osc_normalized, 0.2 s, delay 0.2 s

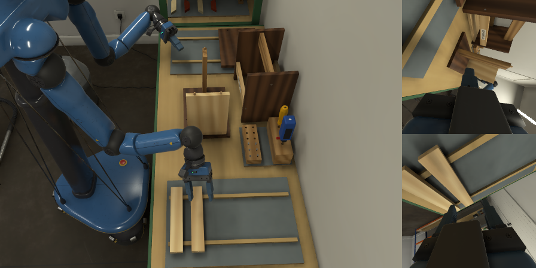R 541 -450 129, 13 -56 -82, 95 -16 26, 62. L 458 319 144, 59 -73 -35, 22 -27 94, 0. Base. Camera 526 -1026 1278, 1 59 -80, 100 -2 0

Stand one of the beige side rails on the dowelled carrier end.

[-0.024, -0.107, -0.112, -0.089, 0.131, 0.079, -0.33, 0.000, 0.000, 0.000, 0.000, 0.000, 0.000, 1.00, 0.000, 0.000, 0.000]
